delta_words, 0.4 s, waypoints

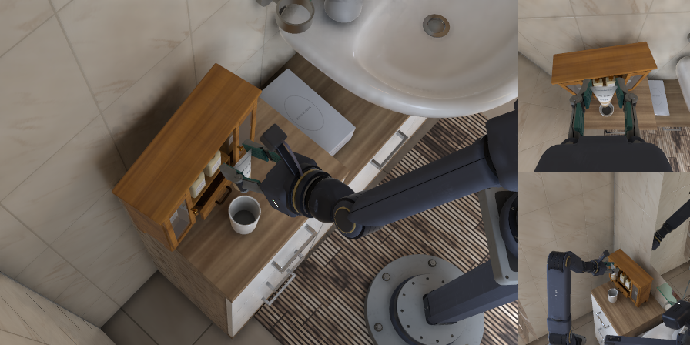R 9 814 333, -62 58 53, 65 0 76, 39. Camera 1123, 4 93 36, 100 -4 0

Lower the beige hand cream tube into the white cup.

R right 7 down 145 near 1 cw 5 close 4
